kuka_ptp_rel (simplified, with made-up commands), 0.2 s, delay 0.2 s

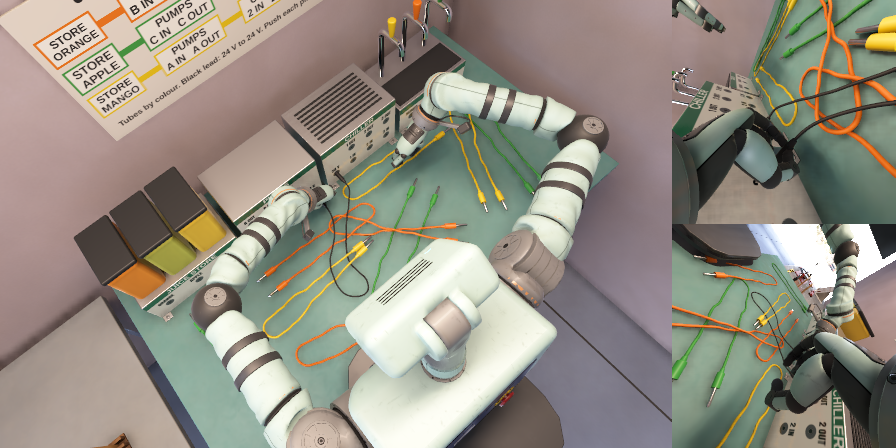R joints 43 86 -28 107 144 -83 -42, 446 -304 147, 12 1 -99, 1 100 1, 13, tips 15 22 91, 14 57 92, 5 37 62. L joints 97 25 -94 75 107 -34 -23, 546 -102 39, 29 -1 -96, 4 100 0, 2, tips 15 -28 90, 15 -47 92, 6 -38 53. Torso joints 212. Base. Camera 54 115 1104, 36 -17 -92, -64 -76 -10

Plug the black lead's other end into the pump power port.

R: GRIP(13.1)
L: PTP_REL {A1 -0.30, A2 -0.09, A3 0.30, A4 -0.51, A5 0.38, A6 -0.25, A7 -0.69}
L: GRIP(0.0)
L: SET_thumb({thumb_x 0.0, thumb_y 1.5, thumb_z 1.0})
L: SET_index({index_x 0.0, index_y -1.5, index_z 1.0})
